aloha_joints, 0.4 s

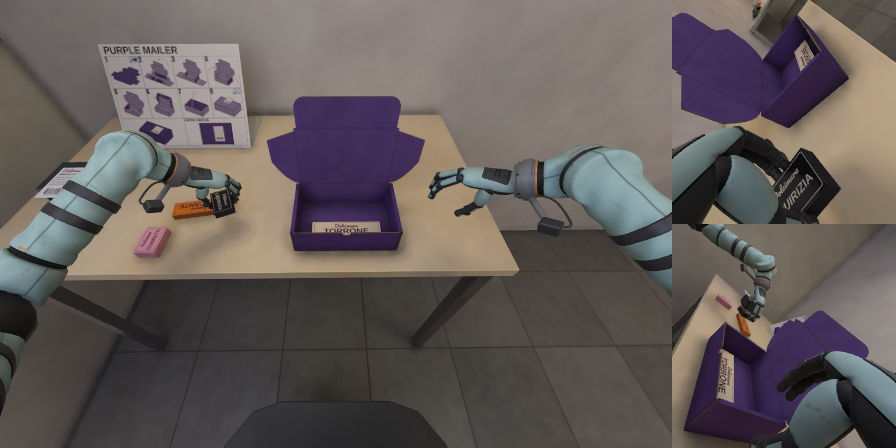R joints 33 64 -13 110 116 -64 -13, 503 -216 966, 19 32 -93, 46 80 38, 48, tips 13 9 104, 18 70 105, 4 70 105. L joints 47 53 -21 88 103 -84 -20, 580 263 890, 17 6 -98, -41 91 -1, 40, tips 13 -8 105, 18 -60 105, 3 -61 105. Torso joints 214. Base. Head 0 42. Camera 160 0 1330, 62 0 -78, 0 -100 0
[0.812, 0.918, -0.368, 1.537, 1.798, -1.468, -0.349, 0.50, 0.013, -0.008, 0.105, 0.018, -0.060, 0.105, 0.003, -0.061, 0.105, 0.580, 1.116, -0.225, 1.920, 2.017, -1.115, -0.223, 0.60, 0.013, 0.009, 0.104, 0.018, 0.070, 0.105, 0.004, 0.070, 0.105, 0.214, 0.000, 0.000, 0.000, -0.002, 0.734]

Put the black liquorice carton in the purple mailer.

[0.978, 0.753, -0.479, 1.496, 1.770, -1.532, -0.298, 0.31, 0.013, -0.019, 0.104, 0.018, -0.052, 0.103, 0.003, -0.056, 0.104, 0.579, 1.115, -0.224, 1.920, 2.017, -1.115, -0.224, 0.60, 0.013, 0.009, 0.104, 0.018, 0.070, 0.105, 0.004, 0.070, 0.105, 0.214, 0.000, 0.000, 0.000, -0.005, 0.732]
